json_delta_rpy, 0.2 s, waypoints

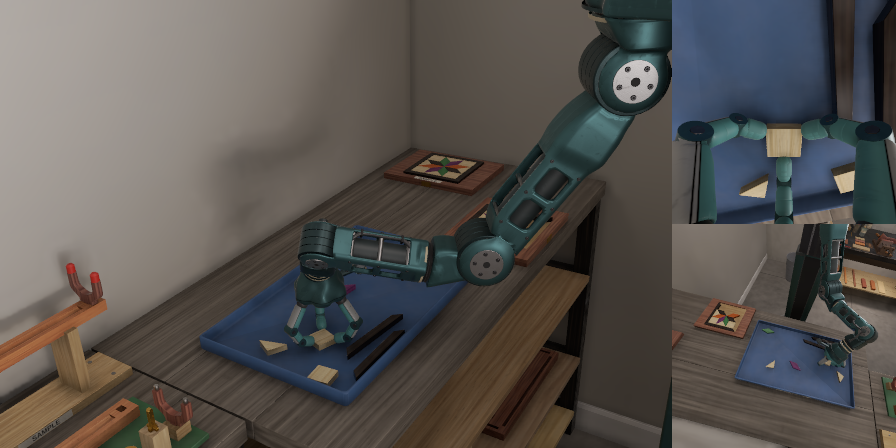R 509 190 12, 0 0 -100, -66 75 0, 43, tips 0 -30 137, 26 15 137, -25 15 136. Base. Camera -191 1090 791, 53 -73 -43, -82 -57 -5

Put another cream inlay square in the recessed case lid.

{"arm": {"position": {"x": 0.0, "y": 0.1, "z": -0.8}, "grip": 0.19, "thumb": {"thumb_x": 0.0, "thumb_y": 2.1, "thumb_z": -0.7}, "index": {"index_x": -3.1, "index_y": -2.1, "index_z": -1.4}, "middle": {"middle_x": 1.8, "middle_y": -0.7, "middle_z": 0.0}}}
